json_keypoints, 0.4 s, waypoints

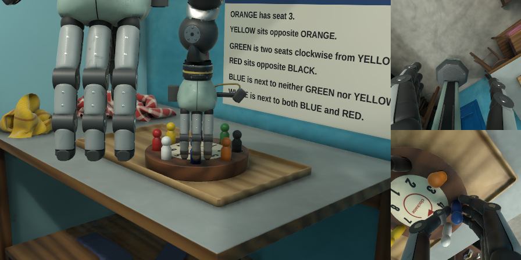R 408 -564 65, 1 0 -100, 0 100 0, 18, tips 0 -18 144, 23 14 146, 0 19 146, -23 14 146. L 484 -30 253, 0 0 -100, 0 -100 0, 126, tips 0 76 145, 23 -74 147, 0 -74 147, -23 -74 147. Camera 404 419 359, 1 -97 -25, -100 -1 1
{"right": {"points": [407.0, -563.8, 185.0, 408.2, -583.3, 65.0, 408.3, -544.8, 64.9], "thumb": [0.0, -17.6, 144.3], "index": [23.0, 14.1, 145.7], "middle": [0.0, 18.5, 146.4], "ring": [-23.0, 14.1, 145.7]}, "left": {"points": [484.6, -30.5, 373.1, 484.4, -103.3, 252.9, 484.4, 42.8, 253.2], "thumb": [0.0, 75.7, 144.9], "index": [23.0, -74.1, 146.5], "middle": [0.0, -74.1, 146.5], "ring": [-23.0, -74.1, 146.5]}}

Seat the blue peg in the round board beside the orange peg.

{"right": {"points": [406.8, -564.4, 178.8, 408.1, -576.6, 58.9, 408.2, -552.9, 58.8], "thumb": [0.0, -15.6, 143.9], "index": [23.0, 14.7, 145.7], "middle": [0.0, 13.6, 145.4], "ring": [-23.0, 14.7, 145.6]}, "left": {"points": [484.8, -30.5, 373.0, 484.6, -103.3, 252.9, 484.5, 42.8, 253.1]}}
